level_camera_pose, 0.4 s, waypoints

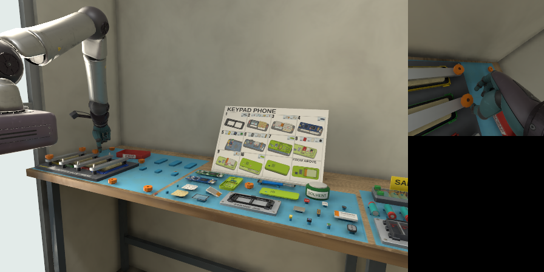R -488 274 1193, 0 100 0, -35 0 94, 18, tips 10 26 123, 15 73 126, 7 44 74, -10 40 66, -22 40 59. Base. Camera 1130, 0 17 99, 100 -2 0
R378568548500600500465500594018t500500500i500500500m500500500r500500500l500500500 B500500500

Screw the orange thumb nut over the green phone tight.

R376569543500600500465500594025t506494501m500500499r500500499
